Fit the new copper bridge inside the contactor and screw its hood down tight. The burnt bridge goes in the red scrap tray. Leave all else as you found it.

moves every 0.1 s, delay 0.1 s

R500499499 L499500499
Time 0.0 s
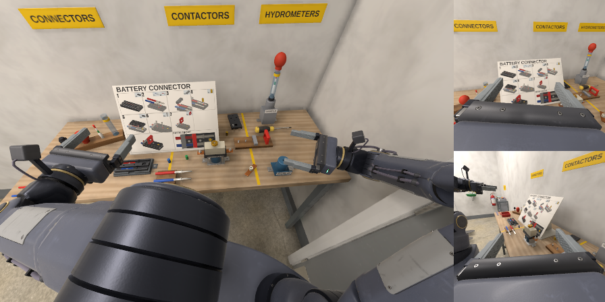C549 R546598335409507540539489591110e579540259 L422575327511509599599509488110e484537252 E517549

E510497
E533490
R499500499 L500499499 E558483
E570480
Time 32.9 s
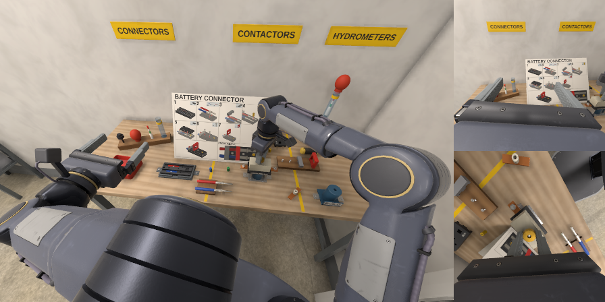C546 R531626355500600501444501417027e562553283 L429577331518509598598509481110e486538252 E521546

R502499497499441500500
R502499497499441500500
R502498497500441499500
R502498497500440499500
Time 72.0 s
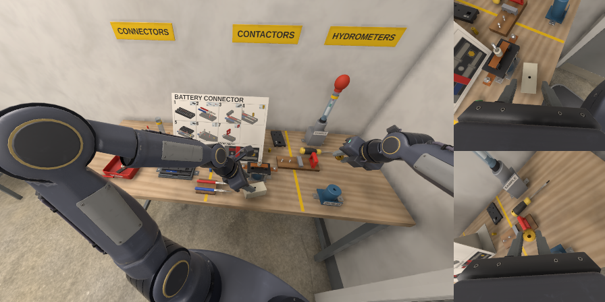C546 R603617350499581559576539448027e599548240 L520635333557581513522501402052e437538289 E521546

L510520501500500499500
L510520501
L509519502
L507513501
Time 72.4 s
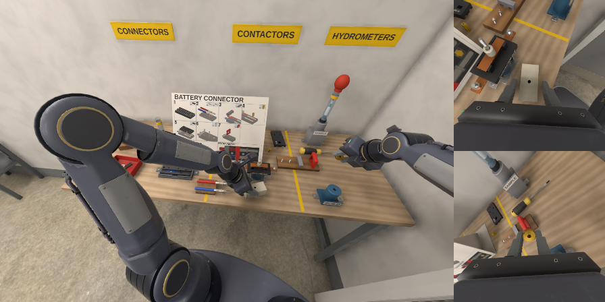C546 R603617350499581559576539448027e599548240 L524643333557581513522500402052e442540298 E521546

L504508500
hold
L500501500
hold
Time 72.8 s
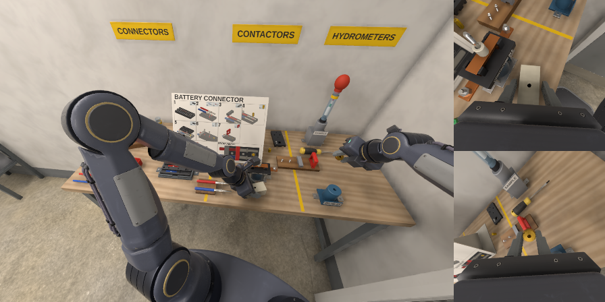C546 R603617350499581559576539448027e599548240 L526648334557581513522500402052e445542303 E521546

hold
L499499499500500500479
hold
hold
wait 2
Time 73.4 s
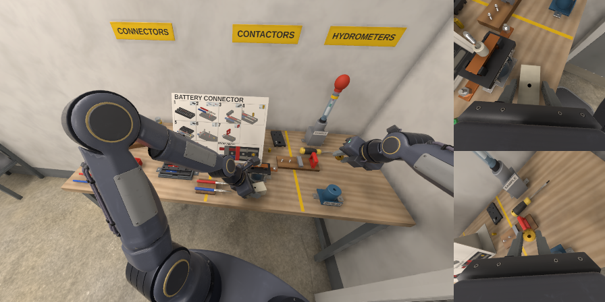C546 R603617350499581559576539448027e599548240 L526648334557581513522500402047e445542303 E521546

hold
hold
hold
L500491499
L500482500
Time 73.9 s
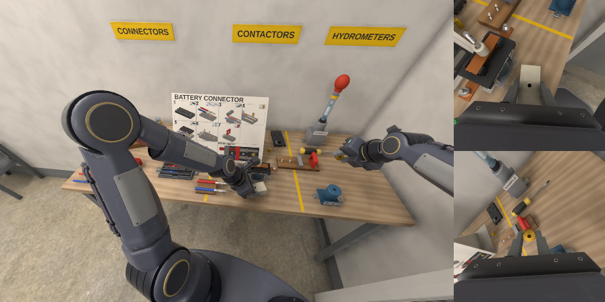C546 R603617350499581559576539448027e599548240 L526648334557581513522500402040e445542303 E521546

L500470501500501500500
L500460503500502500500
L502453509500505500500
L504450516500508500500
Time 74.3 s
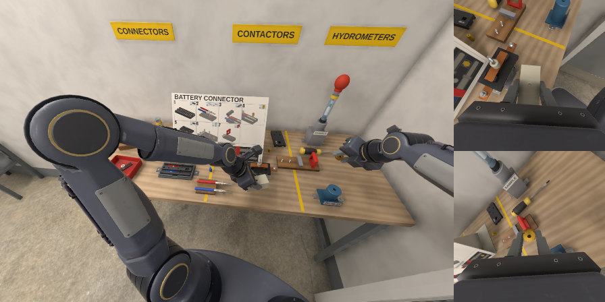C546 R603617350499581559576539448027e599548240 L527633335557581512520500402040e442538294 E521546

L507456524500512500500
L508464528500515500500
L508476529500514500500e509508526
L507487525500513499500
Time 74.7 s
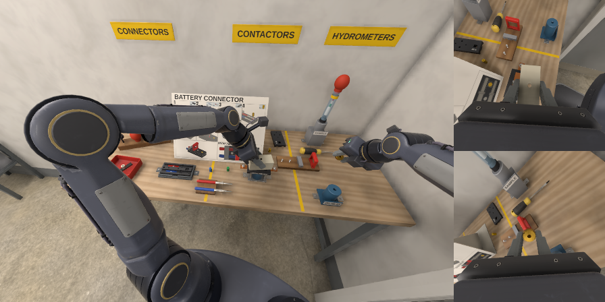C546 R603617350499581559576539448027e599548240 L530616346558581500501500400040e442539294 E521546

L504501519500510499500
L503513513500506500500
L502521506500503500500
L500524501
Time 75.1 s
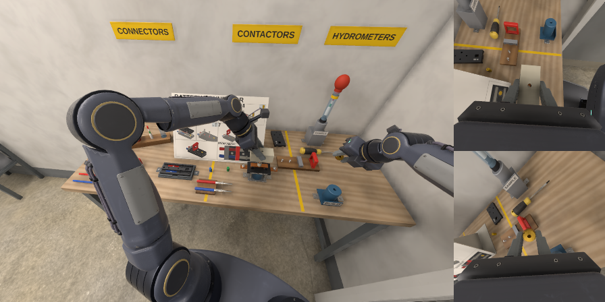C546 R603617350499581559576539448027e599548240 L532618354558581493488500401040e446542305 E521546

L499519499
L499512499
L499506499
hold
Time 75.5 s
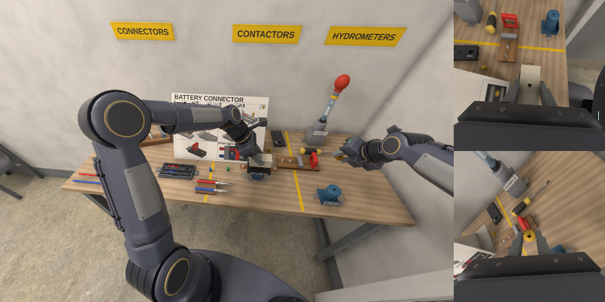C546 R603617350499581559576539448027e599548240 L532626354558581492487500401040e447544308 E521546

hold
L500499499
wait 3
L499500499
L499502499
L500504499
L500504499
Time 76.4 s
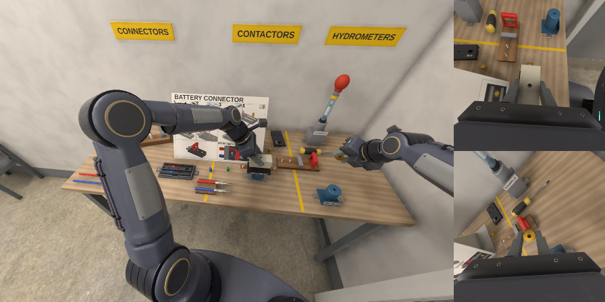C546 R603617350499581559576539448027e599548240 L532626354558581492487500401040e447545309 E521546

L499504499
L499505499
L500505499
L500505499
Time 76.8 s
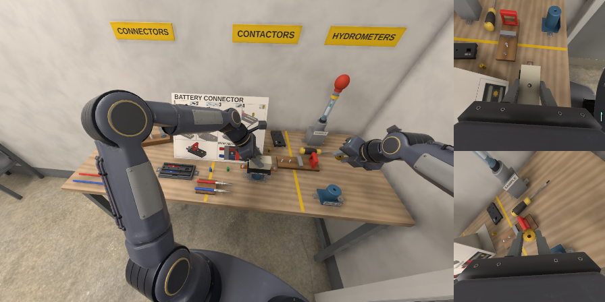C546 R603617350499581559576539448027e599548240 L532629354558581492487500401040e448545310 E521546

L499504499
L499504500
L499504500
L500504499
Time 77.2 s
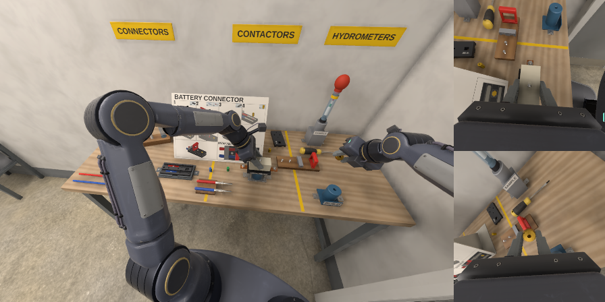C546 R603617350499581559576539448027e599548240 L532631354558581492487500401040e448546311 E521546

L500503499
hold
hold
L499499499
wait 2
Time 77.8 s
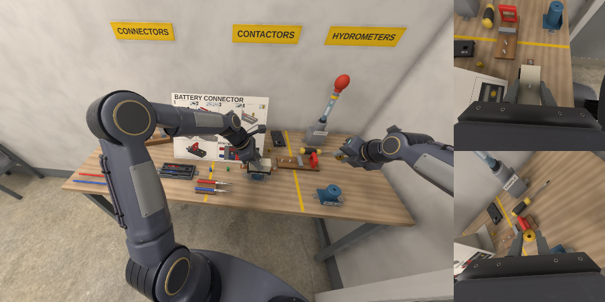C546 R603617350499581559576539448027e599548240 L532632354558581492487500401040e448546311 E521546

hold
L500499499500500500514
hold
hold
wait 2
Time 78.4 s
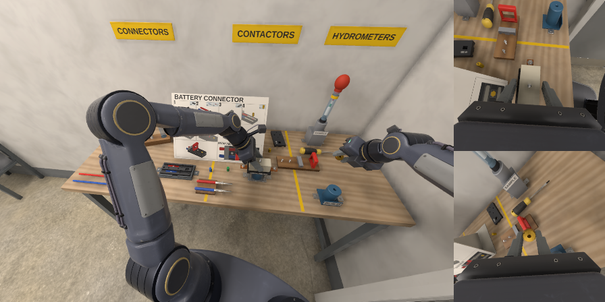C546 R603617350499581559576539448027e599548240 L533632354558581492487500401054e448546311 E521546

hold
R496499499499499500500 L498497500
R487498500497497500500 L496492500
R475497500495494500500 L493485500
R462497501492490500500 L490479500
R451497501489486499500 L484478501500499500500
